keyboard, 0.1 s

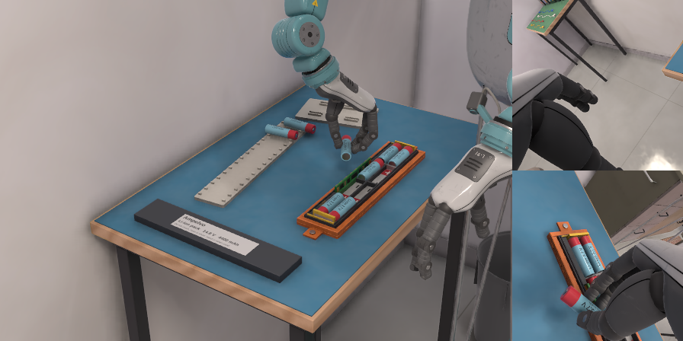R 141 676 1243, -9 100 1, 99 9 -11, 12, tips 15 32 124, 21 59 125, 4 60 125. L 229 602 822, 0 100 0, 80 0 60, 96, tips 15 12 123, 21 -106 124, 4 -106 125. Base. Camera 736, -2 51 86, 100 3 0

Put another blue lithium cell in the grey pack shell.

R> d9 f1 s6 e4 j1 x12
